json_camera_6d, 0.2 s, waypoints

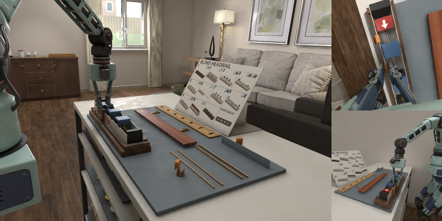R -250 -7 995, -3 95 30, 88 -11 46, 16. Base. Camera 371, 2 -96 -28
{"arm": {"position": [-0.250, -0.007, 0.995], "rotation": [-0.469, -0.279, 0.838, 0.883, -0.115, 0.456], "gripper": 0.016}, "base": [0.000, 0.000, 0.000]}

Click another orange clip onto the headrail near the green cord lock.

{"arm": {"position": [-0.250, -0.007, 0.994], "rotation": [-0.469, -0.278, 0.838, 0.883, -0.114, 0.456], "gripper": 0.024}, "base": [0.000, 0.000, 0.000]}
